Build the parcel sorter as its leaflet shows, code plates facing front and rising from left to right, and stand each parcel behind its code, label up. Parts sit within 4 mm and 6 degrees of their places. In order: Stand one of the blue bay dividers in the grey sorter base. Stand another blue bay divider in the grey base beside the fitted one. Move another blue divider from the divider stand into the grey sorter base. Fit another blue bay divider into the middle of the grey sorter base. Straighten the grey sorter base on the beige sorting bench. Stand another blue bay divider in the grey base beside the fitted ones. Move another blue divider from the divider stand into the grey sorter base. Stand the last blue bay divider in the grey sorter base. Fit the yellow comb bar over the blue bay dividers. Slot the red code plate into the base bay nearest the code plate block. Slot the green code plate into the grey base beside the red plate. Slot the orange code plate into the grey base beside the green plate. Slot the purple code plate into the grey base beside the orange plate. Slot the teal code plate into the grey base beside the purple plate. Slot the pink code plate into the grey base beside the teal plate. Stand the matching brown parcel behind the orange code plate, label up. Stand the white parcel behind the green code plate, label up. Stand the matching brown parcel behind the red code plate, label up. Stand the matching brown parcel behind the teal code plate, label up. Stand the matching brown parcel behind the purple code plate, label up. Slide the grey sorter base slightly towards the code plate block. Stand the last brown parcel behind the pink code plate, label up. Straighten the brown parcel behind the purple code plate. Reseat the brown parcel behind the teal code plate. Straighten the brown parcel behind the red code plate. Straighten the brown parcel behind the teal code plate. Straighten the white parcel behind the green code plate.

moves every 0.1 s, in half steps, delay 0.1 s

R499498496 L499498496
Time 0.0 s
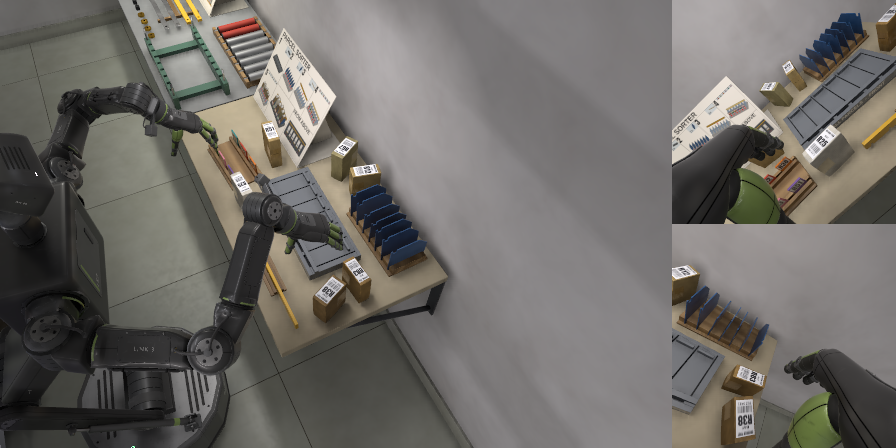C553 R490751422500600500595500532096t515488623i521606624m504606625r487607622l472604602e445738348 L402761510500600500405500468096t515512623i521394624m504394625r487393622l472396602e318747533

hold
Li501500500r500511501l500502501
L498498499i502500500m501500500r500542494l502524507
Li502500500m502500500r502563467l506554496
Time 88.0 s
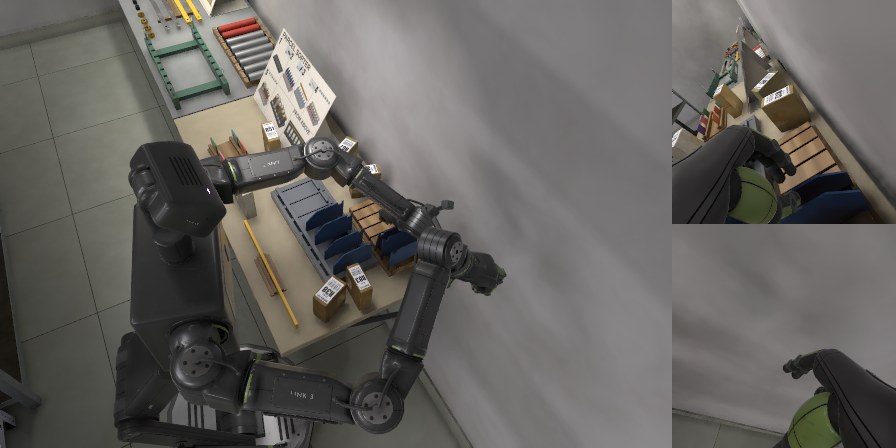C553 R575736387500600500598500521096t515488623i523606624m506606625r490540566l479539560e522723319 L550795471506599515547510413016t515468625i524438626m506438625r490460566l479461559e493728469

hold
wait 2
L497498503
hold
hold
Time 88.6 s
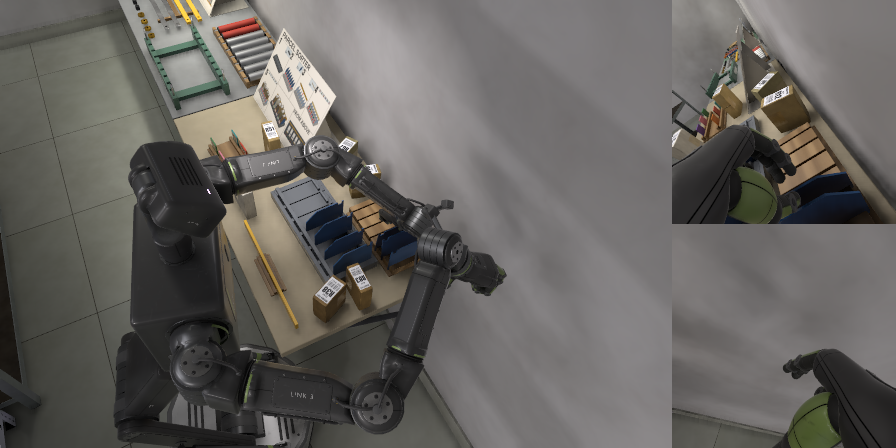C553 R575736387500600500598500521096t515488623i523606624m506606625r490540566l479539560e522723319 L550795471506599515547510413016t515468625i524438626m506438625r490460566l479461559e493728470

hold
L494518500498500501500
L490540503
L491546505
L493540504
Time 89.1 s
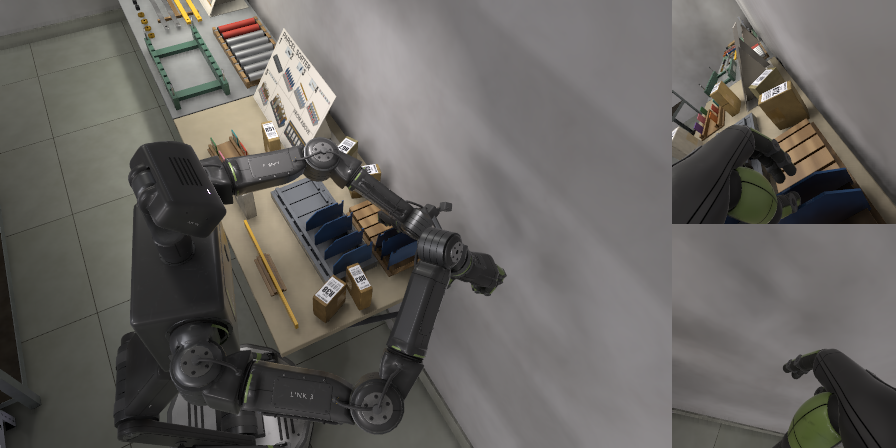C553 R575736387500600500598500521096t515488623i523606624m506606625r490540566l479539560e522723319 L549801472505599514547510412016t515468625i524438626m506438625r490460566l479461559e493732470

L494522502
L498504499
L498498499
hold
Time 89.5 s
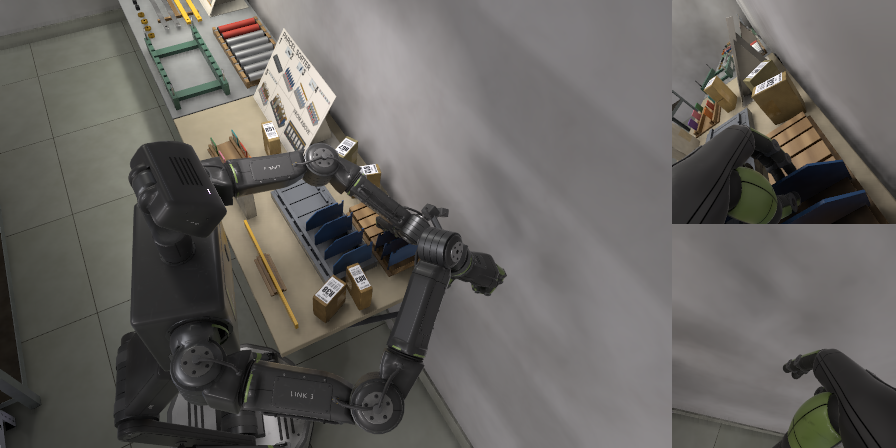C553 R575736387500600500598500521096t515488623i523606624m506606625r490540566l479539560e522723319 L549805472505599514547510412016t515468625i524438626m506438625r490460566l479461559e493734469

Lt500493500i500506500m500505500
hold
Lt500493500i500506500m500505500
Lt500493500i500506500m500505500
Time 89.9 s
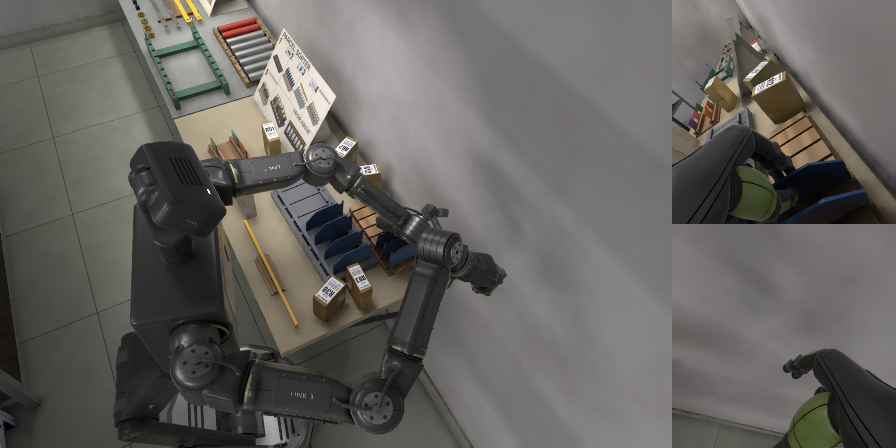C553 R575736387500600500598500521096t515488623i523606624m506606625r490540566l479539560e522723319 L549805472505599514547510412003t515461625i524444626m506443625r490460566l479461559e493734469

L498494499t500495499i500506500m500505500
L499476498t500498499i500502499m500505500
L499454498500502500500t501495498i499504498m500501499e501470504
L493436506501518502500t501489496i498504498m500502498r500499498l500500499
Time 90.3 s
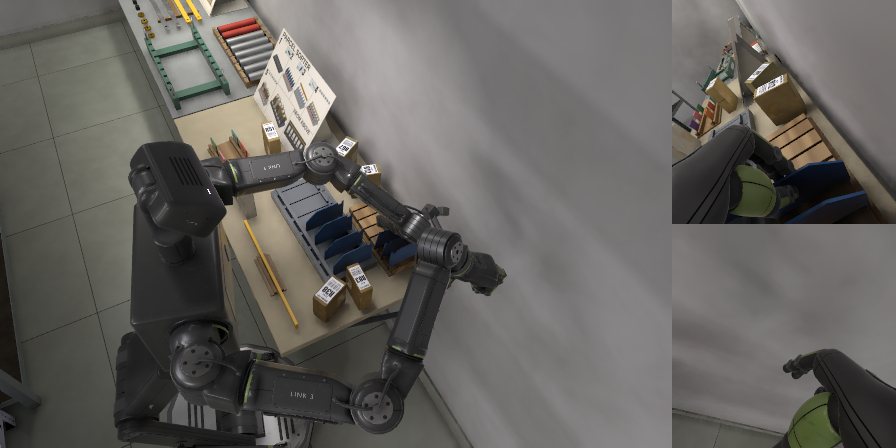C553 R575736387500600500598500521096t515488623i523606624m506606625r490540566l479539560e522723319 L549799472506599514545510411000t515461625i524446626m506446626r490460566l479461559e493731470

L484428515501536502500t501486495i498505498m500503497r500500497l500500497
L476430524499550502500t501488496r500500497l501500497
L473432529499560504500i499506498m500505498r500500497
L471432530501564504500r500500497l501499498e440438572
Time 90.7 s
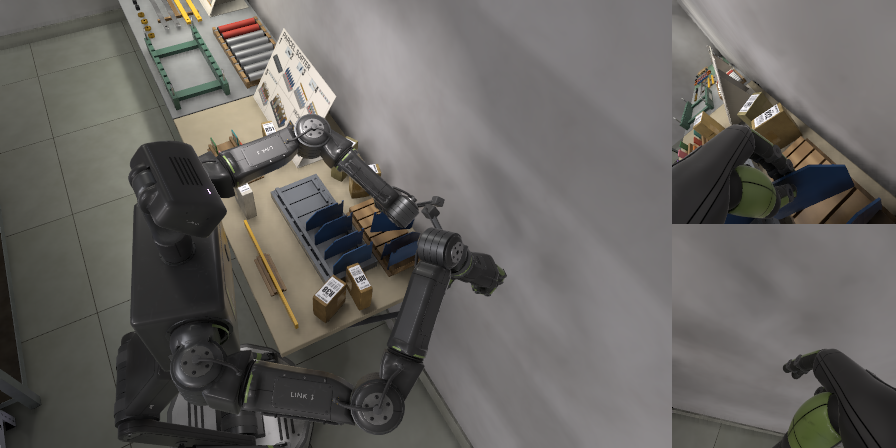C553 R575736387500600500598500521096t515488623i523606624m506606625r490540566l479539560e522723319 L545784478509599511506511401000t514459624i524446626m507445625r490460562l479461556e484718486

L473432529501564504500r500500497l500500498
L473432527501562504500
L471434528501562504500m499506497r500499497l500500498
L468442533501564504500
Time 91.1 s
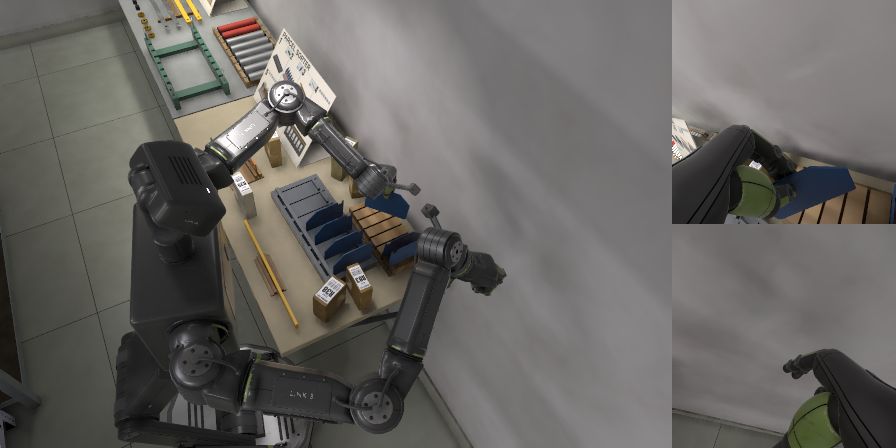C553 R575736387500600500598500521096t515488623i523606624m506606625r490540566l479539560e522723319 L540771483511599508464511407000t514459624i524446626m507445626r490460559l479460554e466707501

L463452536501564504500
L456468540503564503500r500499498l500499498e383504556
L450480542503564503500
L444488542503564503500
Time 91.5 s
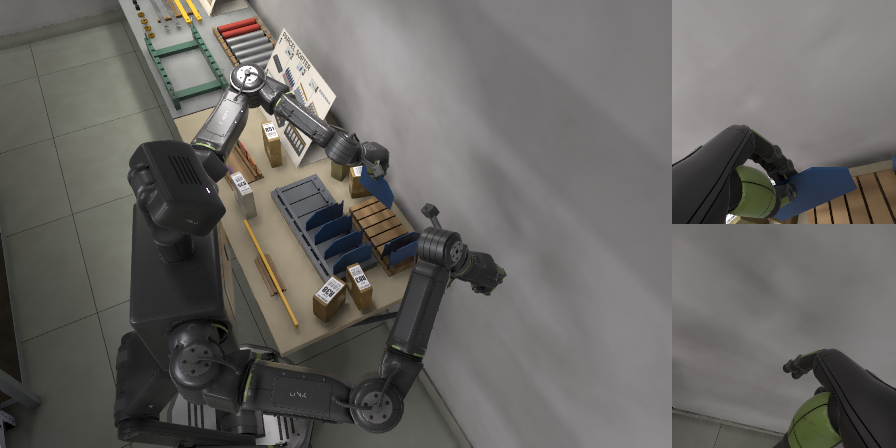C553 R575736387500600500598500521096t515488623i523606624m506606625r490540566l479539560e522723319 L529763493512599503420511440000t514459624i524446626m506445625r490458557l478459552e441708514

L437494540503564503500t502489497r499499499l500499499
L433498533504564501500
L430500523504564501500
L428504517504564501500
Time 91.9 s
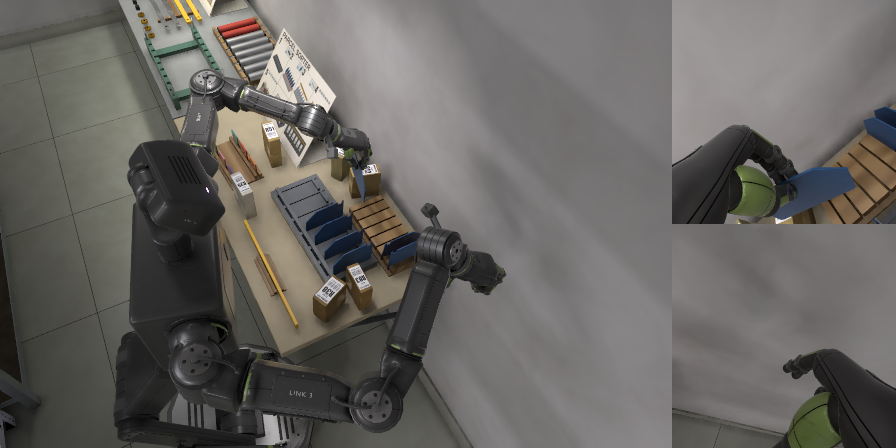C553 R575736387500600500598500521096t515488623i523606624m506606625r490540566l479539560e522723319 L514764500512599500402512485000t514459625i524446626m506445625r490458556l478458551e414720517

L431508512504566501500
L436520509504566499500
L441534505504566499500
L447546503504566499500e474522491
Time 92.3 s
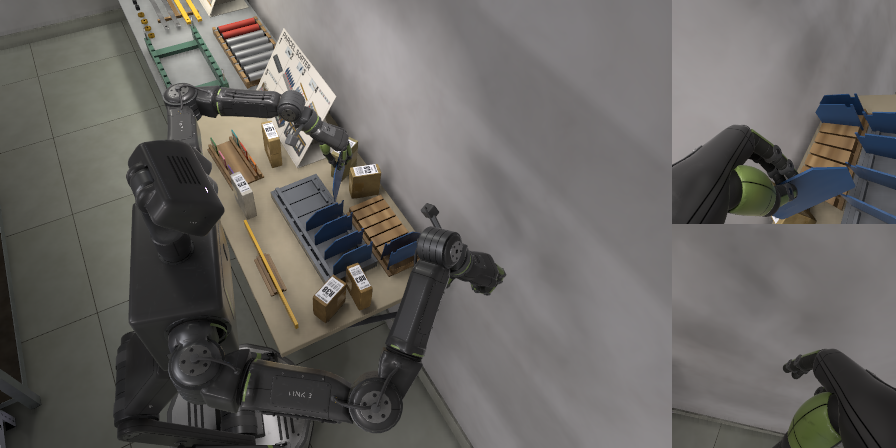C553 R575736387500600500598500521096t515488623i523606624m506606625r490540566l479539560e522723319 L502768502513599497405514528000t514459625i524446626m506445625r490458556l478458551e399727515

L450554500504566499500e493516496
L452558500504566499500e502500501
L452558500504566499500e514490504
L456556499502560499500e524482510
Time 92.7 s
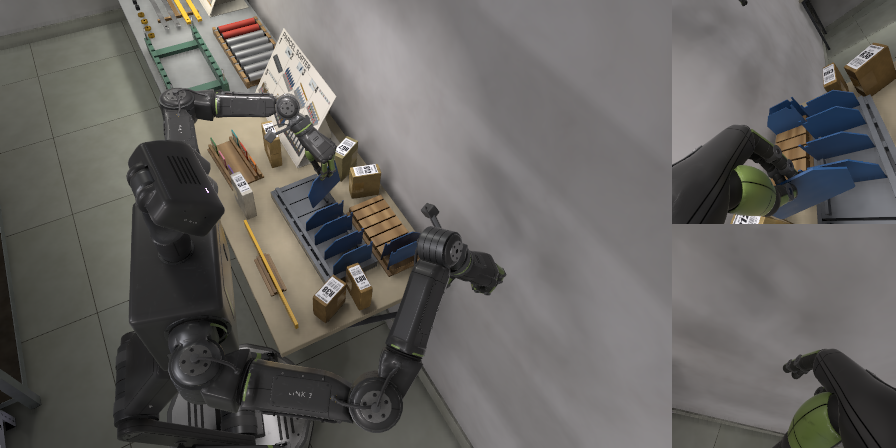C553 R575736387500600500598500521096t515488623i523606624m506606625r490540566l479539560e522723319 L491783502512599492434514574000t514459625i524446626m506445625r490458556l478458551e398729514

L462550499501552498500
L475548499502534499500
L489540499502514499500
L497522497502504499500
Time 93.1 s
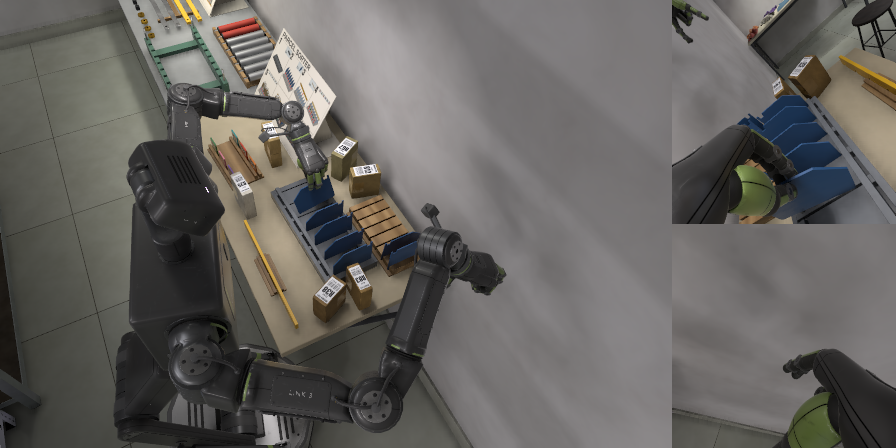C553 R575736387500600500598500521096t515488623i523606624m506606625r490540566l479539560e522723319 L487792503512599491451514586000t514459625i524446626m506445625r490458556l478458551e403726516

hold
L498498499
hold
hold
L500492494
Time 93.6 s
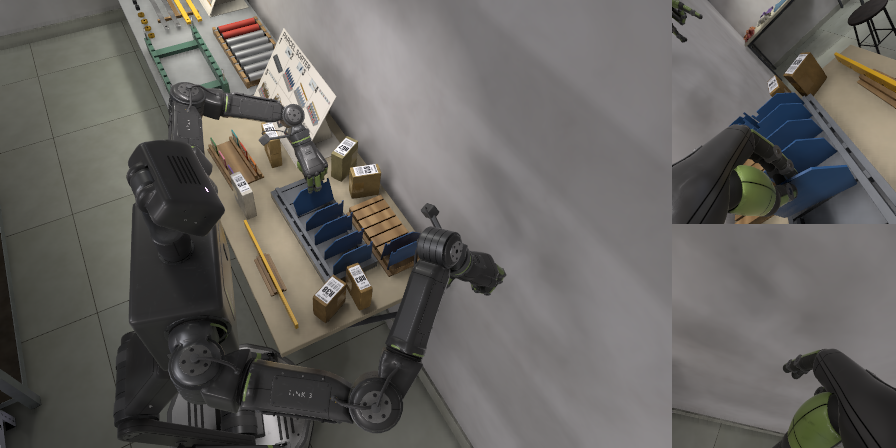C553 R575736387500600500598500521096t515488623i523606624m506606625r490540566l479539560e522723319 L487793503512599491451514586000t514459625i524446626m506445625r490458556l478458551e403726516

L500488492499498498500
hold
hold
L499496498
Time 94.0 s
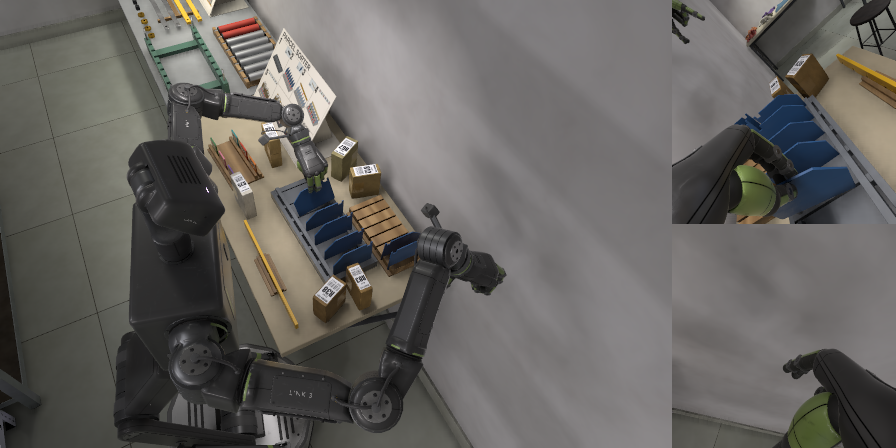C553 R575736387500600500598500521096t515488623i523606624m506606625r490540566l479539560e522723319 L487792502513599491451514586000t514459625i524446626m506445625r490458556l478458551e402726516

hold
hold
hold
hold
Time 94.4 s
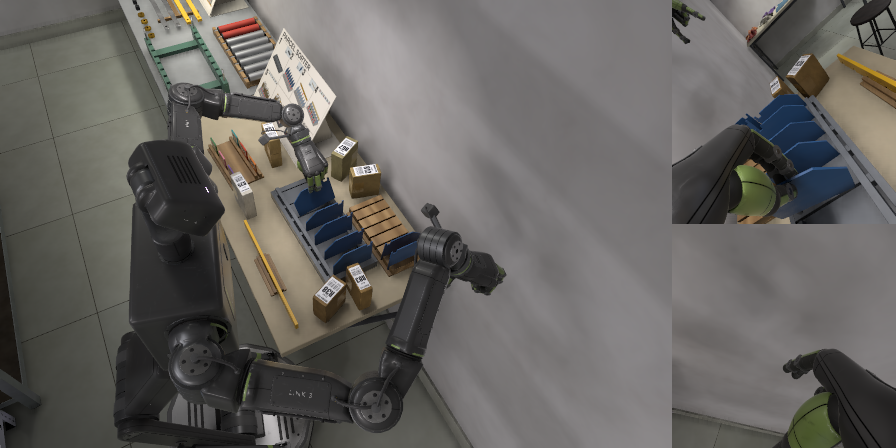C553 R575736387500600500598500521096t515488623i523606624m506606625r490540566l479539560e522723319 L487792502513599491451514586000t514459625i524446626m506445625r490458556l478458551e402726516

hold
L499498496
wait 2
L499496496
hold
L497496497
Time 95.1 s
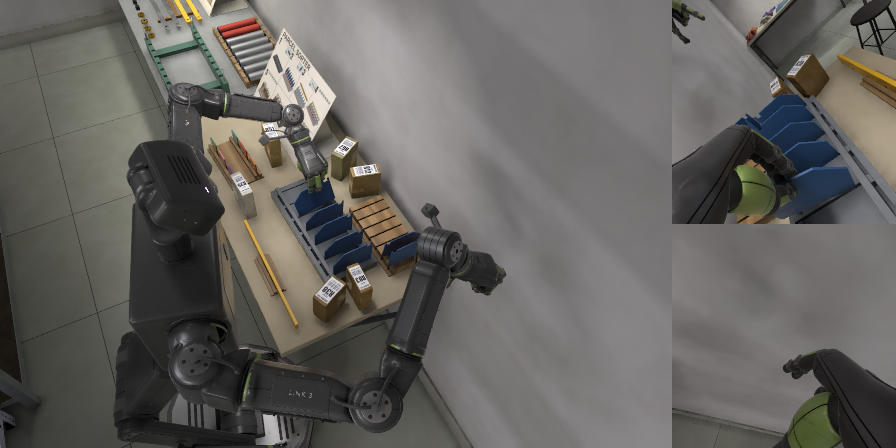C553 R575736387500600500598500521096t515488623i523606624m506606625r490540566l479539560e522723319 L487792502512599491451514586000t514459625i524446626m506445625r490458556l478458551e402726516

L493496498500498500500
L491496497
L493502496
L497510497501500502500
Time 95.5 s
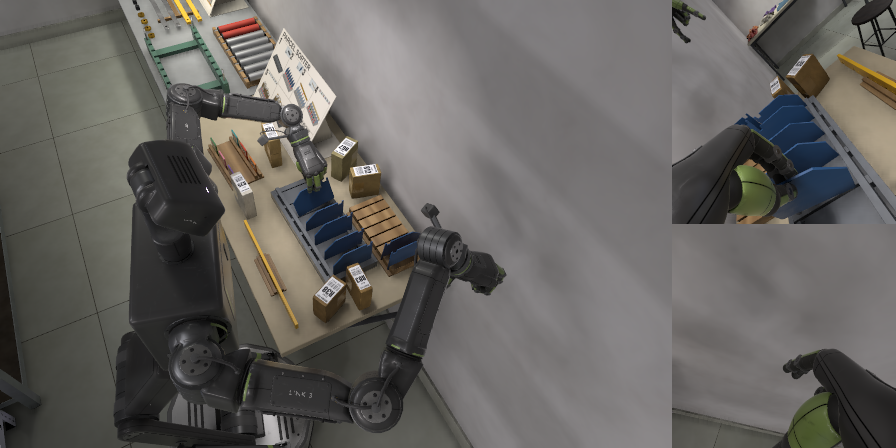C553 R575736387500600500598500521096t515488623i523606624m506606625r490540566l479539560e522723319 L486792501513599491450514585000t514459625i524446626m506445625r490458556l478458551e401727515

L502514493502496506500
L508514491505494511500
L511516495503496516500
L516520499496496522500t503490497i499505499m499506497r500499500
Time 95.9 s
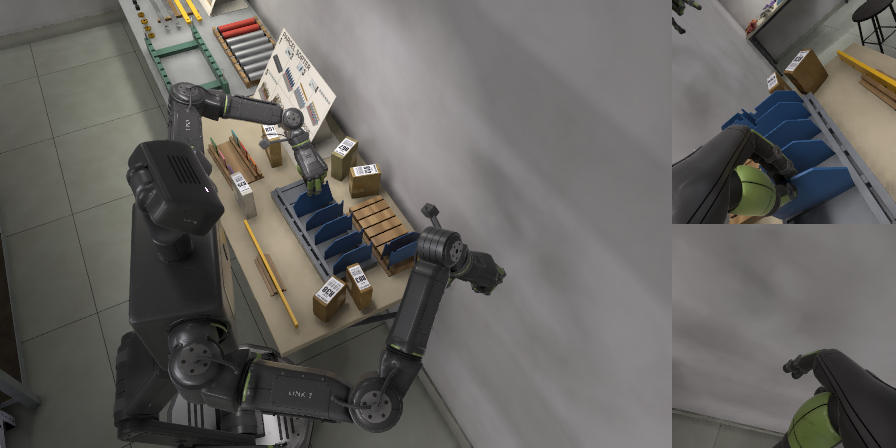C553 R575736387500600500598500521096t515488623i523606624m506606625r490540566l479539560e522723319 L487796501506600493447509584000t514459625i524446626m506445625r490458556l478458551e406725517

L518524505492498521500e569488508
L519522507493500517500
L509512503497500509500
hold
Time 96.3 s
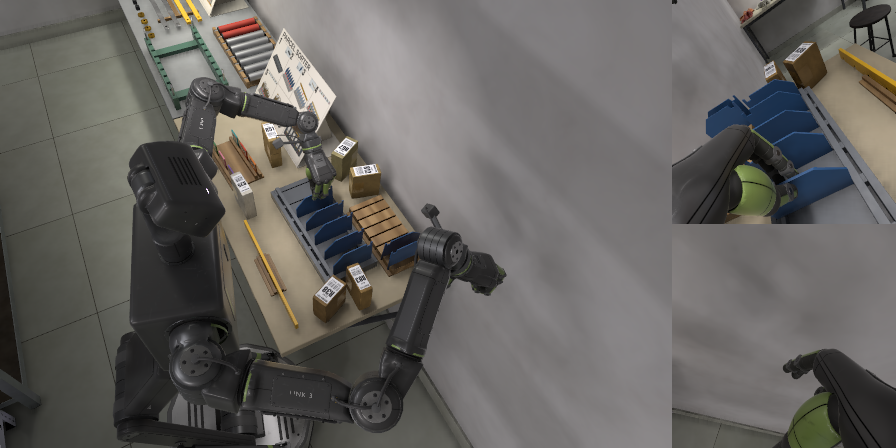C553 R575736387500600499598500521096t515488623i523606624m506606625r490540566l479539560e522723319 L491801502492599488445506583000t515459625i524446626m505445625r490457556l478458551e419723518

hold
L498498499
L498498499500500500500t502492498i499504499m500504498
Lt501497499i500501499m500502499
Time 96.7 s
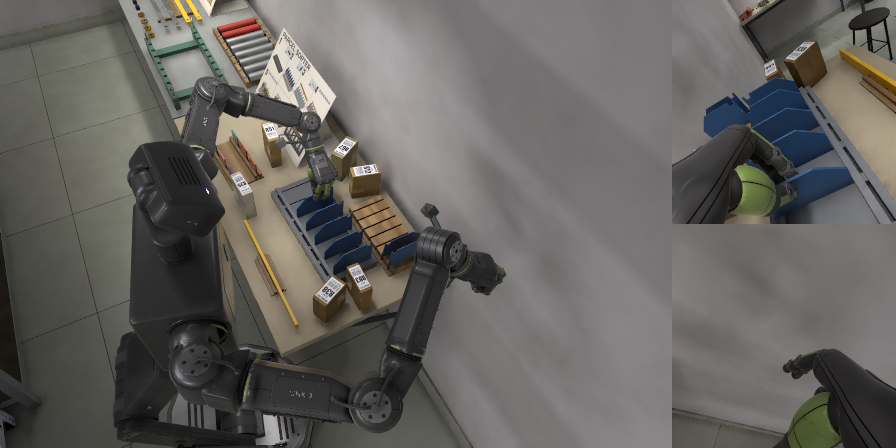C553 R575736387500600500598500521096t515488623i523606624m506606625r490540566l479539560e522723319 L491801502492599488445506583000t515460625i524446626m505445625r490457556l478458551e419723518

Lt500501500i500499500m500499500
L497496497t500503500i500497500m500497500
L497494497t500505500i500495500m500495500
L499490498t500509499i499490499m500491500r500502503l500502504
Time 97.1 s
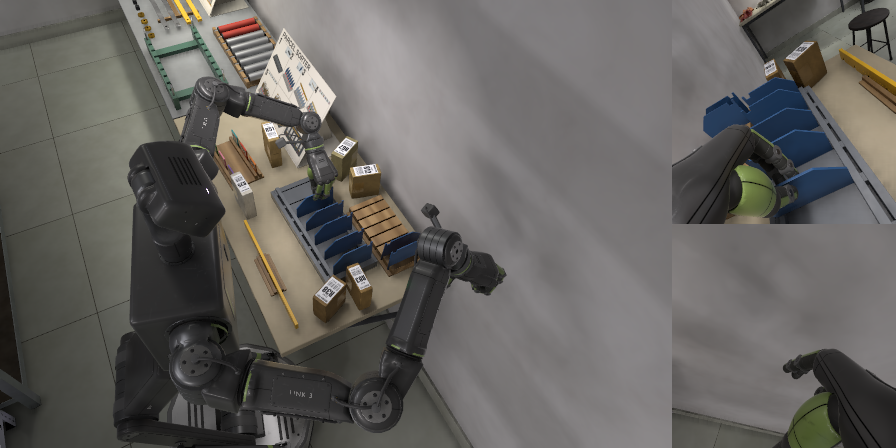C553 R575736387500600500598500521096t515488623i523606624m506606625r490540566l479539560e522723319 L490801502492599488445506583005t515463625i524443626m506442625r490457556l478458551e418723518

L499482498t500507499i499493499m500495500r500503504l500501503e496506499
Re503502503 L499466498i500496499m501498500r500501505l501502506e487508500
L501454496500494500500t500501500i500501500r500501503l501500503e483500499
L516460489500476500500i500501500l500500503e481496499
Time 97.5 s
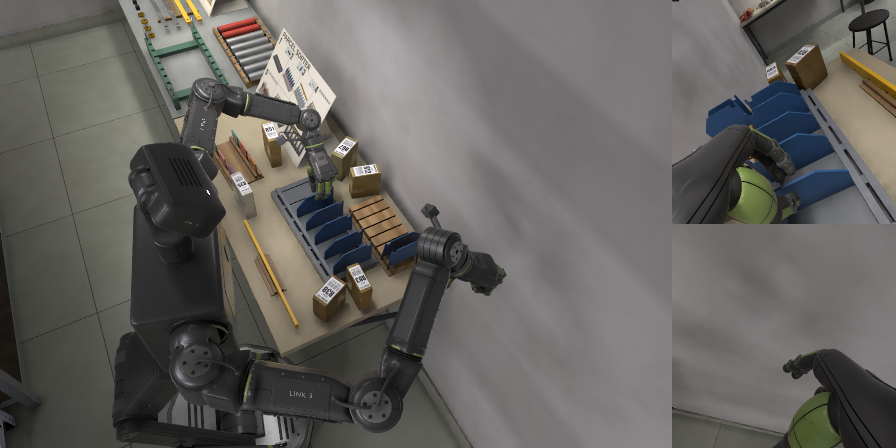C553 R575736387500600500598500521096t515488623i523606624m506606625r490540566l479539560e522723319 L491795502492599487443506582017t515469624i524437625m506437625r490459561l479460556e415724518

L530474481501456502500r500500502l500500502
L536488475501444502500r500500502
L540494473502440501500r500500502
L540496473502438501500r500500502l501500501
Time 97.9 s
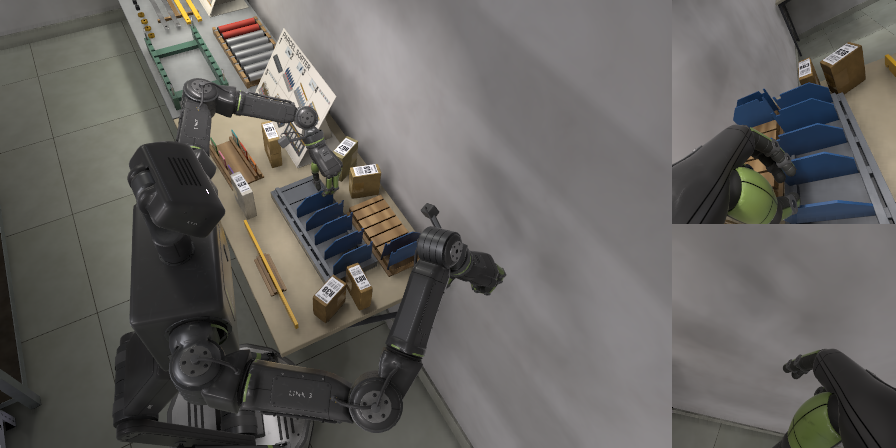C553 R575736387500600500598500521096t515488623i523606624m506606625r490540566l479539560e522723319 L497792498495599486420504559017t515469624i524438625m507437625r490460563l478460558e411724517

L541496471500438500500r500500502
L538494472500442500500r500500502
L536494475501446502500l500501501
L534496475501448502500
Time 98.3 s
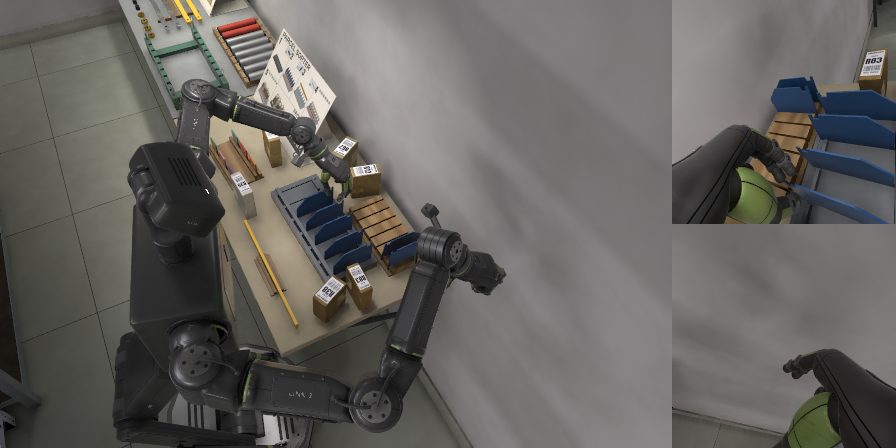C553 R575736387500600500598500521096t515488623i523606624m506606625r490540566l479539560e522723319 L506791493499599485402502518017t515469624i524438625m507437625r490460566l479460559e413724517

L534496475500448500500
L535496477500446500500
L539496476501442502500
L542496473501438502500
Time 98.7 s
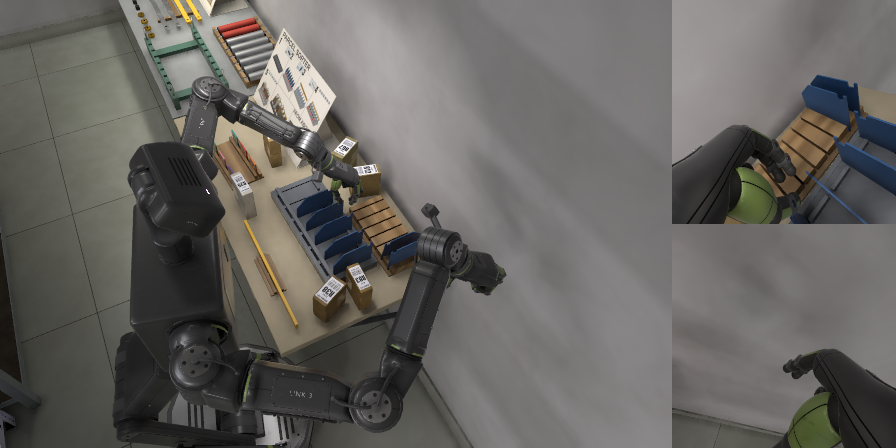C553 R575736387500600499598500521096t515488623i523606624m506606625r490540566l479539560e522723319 L516791487504599486404500473017t515469624i524438625m507437625r490460566l478461560e423722518

L544496472500436500500
L542496473498436501500e602486480
L542496473499436502500
L543496475501436502500
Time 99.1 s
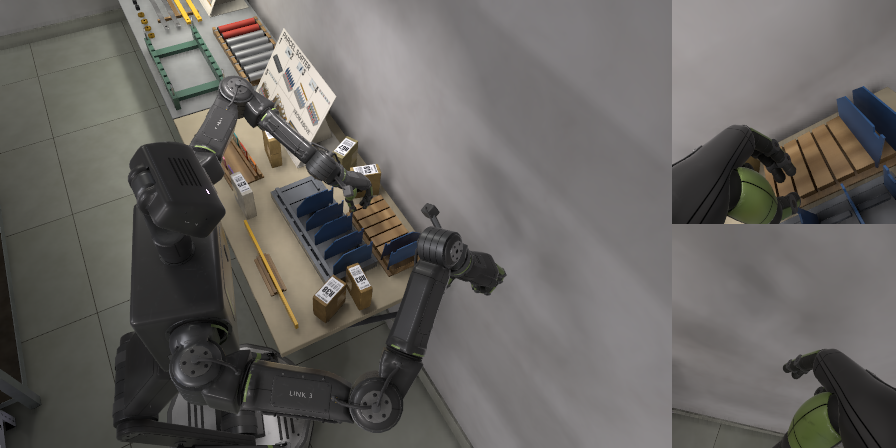C553 R575736387500600499598500521096t515488623i523606624m506606625r490540566l479539560e522723319 L526791482508599488427498431017t515469624i524438625m507437625r490460566l479461560e445719514

L542498473499436502500
L542498473499438502500
L542496473501438502500e595502442
L540498473500438500500e589500436
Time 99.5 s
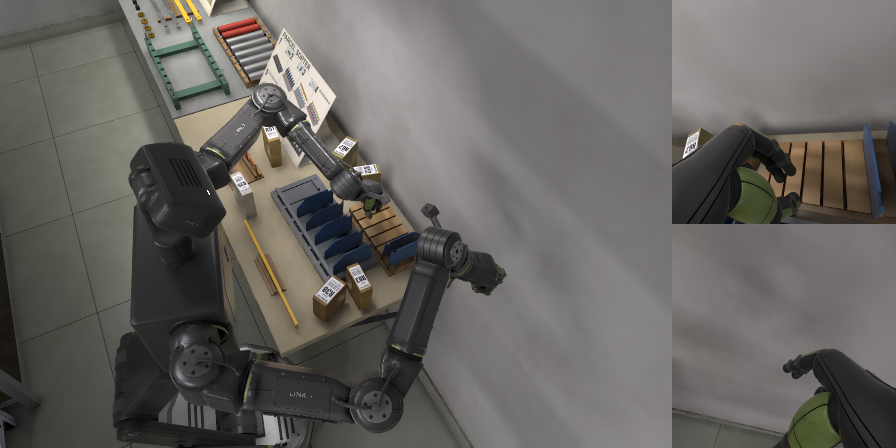C553 R575736387500600499598500521096t515488623i523606624m506606625r490540566l479539560e522723319 L535791476511599492468496405017t515469624i524438625m507437625r490460566l479461560e466720503

L542498473498438501500
L540498473499438502500
L542496473500438500500
L541500475500440500500
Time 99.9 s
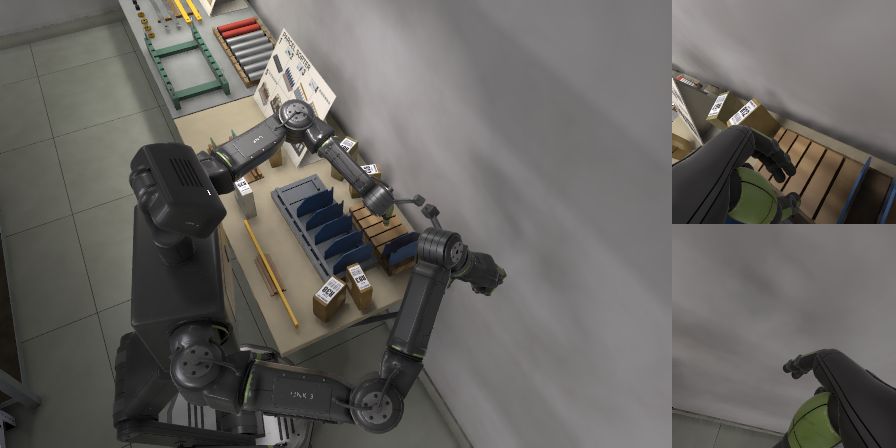C553 R575736387500600500598500521096t515488623i523606624m506606625r490540566l479539560e522723319 L545791470513599496515495401017t515469624i524438625m507437625r490460566l479461560e482722488

L537498478500444500500
L530500481500454500500e540518432
L517514487499472498500e525516453
L507522496499488498500e513516473
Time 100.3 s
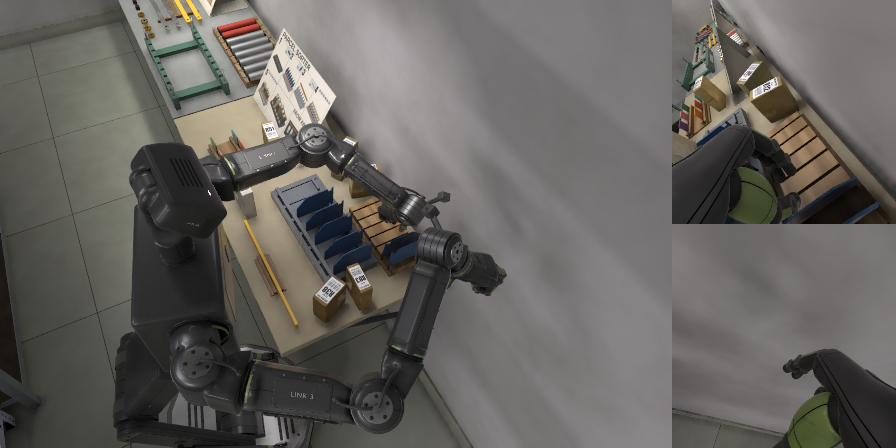C553 R575736387500600500598500521096t515488623i523606624m506606625r490540566l479539560e522723319 L552793466512599500547494412017t515469624i524438625m507437625r490460566l479461560e491727474

L498514501
L498502501
hold
hold
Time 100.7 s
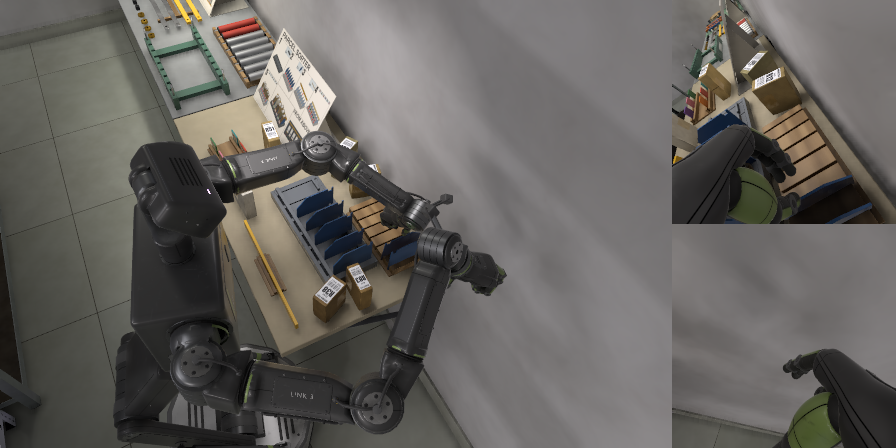C553 R575736387500600500598500521096t515488623i523606624m506606625r490540566l479539560e522723319 L552795466513599500548494413017t515469624i524438625m507437625r490460566l479461560e492728473

hold
hold
L497498503
hold
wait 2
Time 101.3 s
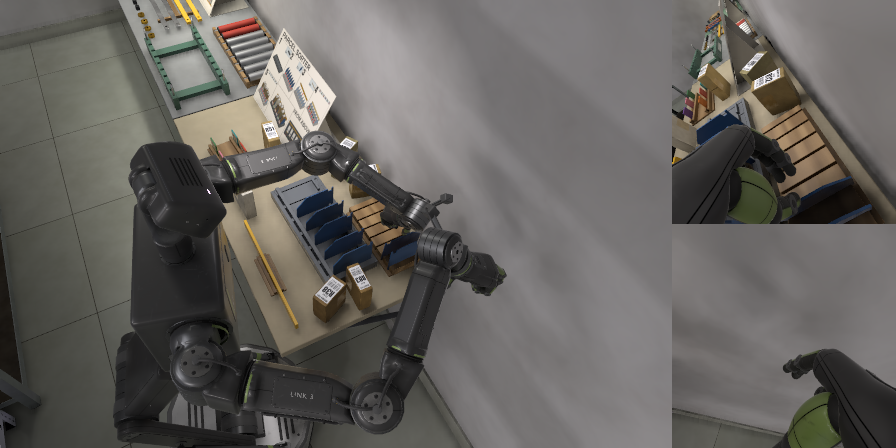C553 R575736387500600500598500521096t515488623i523606624m506606625r490540566l479539560e522723319 L552795467513599500548494413017t515469624i524438625m507437625r490460566l479461560e491728474

L503498491507500504500
L507500483516500510500
L510506478520500511500
L507512481517502509500
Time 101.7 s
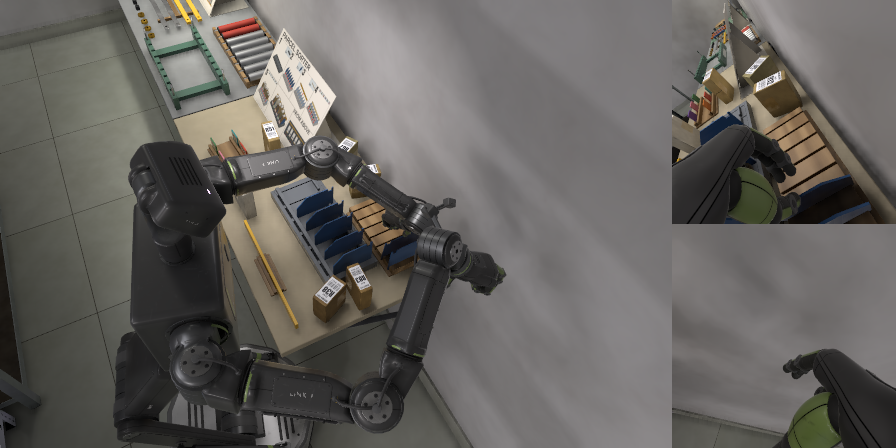C553 R575736387500600500598500521096t515488623i523606624m506606625r490540566l479539560e522723319 L554796465508599507548503412017t515469624i524438625m507437625r490460566l479461560e495730464

L501524489510502505500
L496532499
L493534504
L495528506
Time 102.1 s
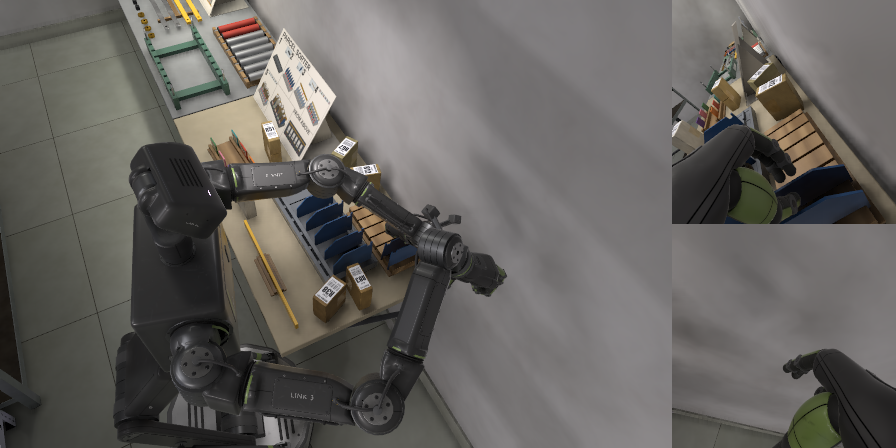C553 R575736387500600500598500521096t515488623i523606624m506606625r490540566l479539560e522723319 L554802463504599514547510413017t515469624i524438625m507437625r490460566l479461560e496735459

L496516501
hold
hold
hold
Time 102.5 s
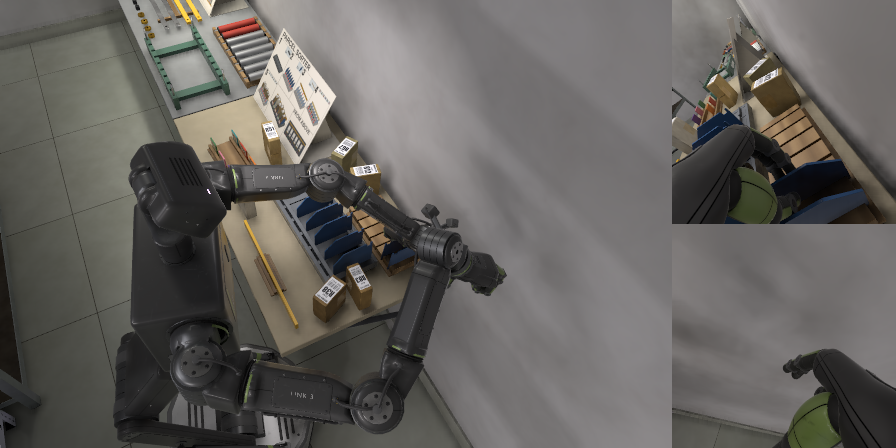C553 R575736387500600500598500521096t515488623i523606624m506606625r490540566l479539560e522723319 L554805463504599514547510413016t515468624i524438625m507437625r490460566l479461560e496736458

Lt500495500i500504500m500505500
hold
Lt500495500i500505500m500505500
Lt500495500i500505500m500505500
